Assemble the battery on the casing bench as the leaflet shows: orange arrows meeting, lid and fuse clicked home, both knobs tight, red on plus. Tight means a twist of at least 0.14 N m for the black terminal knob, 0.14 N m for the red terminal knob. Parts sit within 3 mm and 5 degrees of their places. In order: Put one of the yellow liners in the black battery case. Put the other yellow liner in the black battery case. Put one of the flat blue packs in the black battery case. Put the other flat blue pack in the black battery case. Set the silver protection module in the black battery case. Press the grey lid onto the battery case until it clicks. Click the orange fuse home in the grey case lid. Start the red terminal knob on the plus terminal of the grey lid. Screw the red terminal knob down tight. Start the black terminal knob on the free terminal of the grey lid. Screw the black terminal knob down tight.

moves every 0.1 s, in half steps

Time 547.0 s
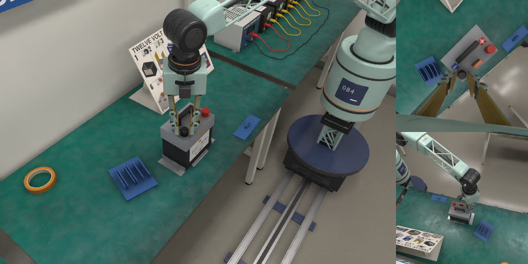C546 R494684431500600500599500512035e591576494

R500500500500418500500
R500500500500416500500
R500500500500416500500
R500500500500416500500
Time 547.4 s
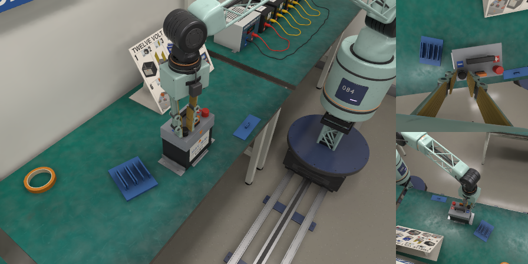C546 R494684431500600500574500567035e591576495

R500500500500418500500
R500500500500418500500
R500500500500416500500
R500500500500416500500
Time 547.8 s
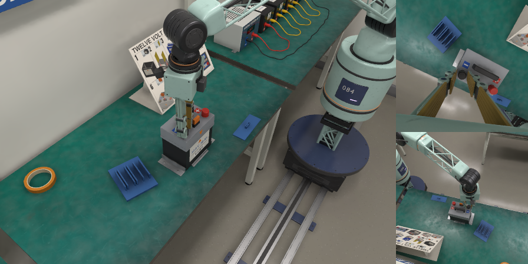C546 R494684431500600500522500598035e591576495

R500500500500416500500
R500500500500416500500
R500500500500418500500
R500500500500418500500
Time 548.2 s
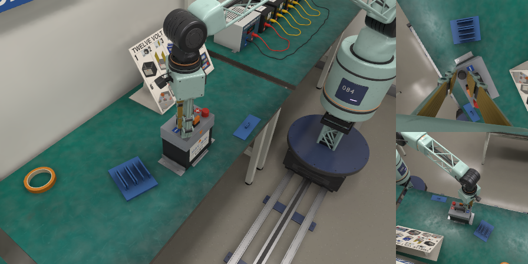C546 R494684431500600500462500592035e591576495

R500500500500416500500
R500500500500416500500
R500500500500416500500
R500500500500416500500
